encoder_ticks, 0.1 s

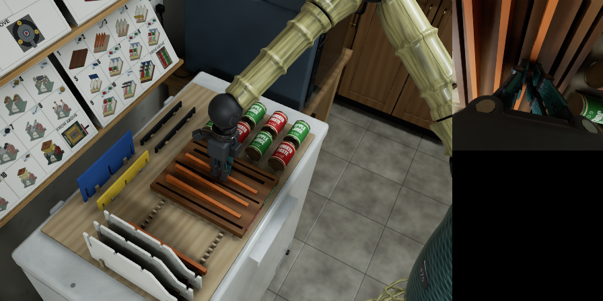R joints 136 43 29 112 -65 -55 67, 687 -292 905, 1 3 -100, -39 -92 -4, 9. Torso joints 576. Camera 600 485 1884, 6 -66 -75, -99 -14 4
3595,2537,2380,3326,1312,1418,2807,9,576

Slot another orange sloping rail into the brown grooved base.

3595,2537,2379,3328,1311,1419,2808,22,576
